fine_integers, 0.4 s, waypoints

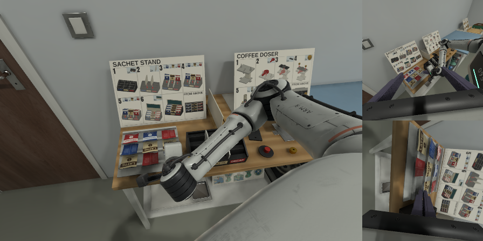R 449 -201 63, 68 -30 -67, 61 -29 74, 3. L 333 83 462, 34 -78 -53, -90 -43 7, 128. Base. Camera 139 -44 570, 60 -39 -70, -54 -84 0
44869,-20084,6290,20094,12873,5824,342,33269,8261,46244,20106,-12091,10534,12800,0,0,0

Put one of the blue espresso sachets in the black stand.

43993,-21352,12949,24675,8326,6625,634,33256,8254,46249,20107,-12092,10535,12800,0,1,-3
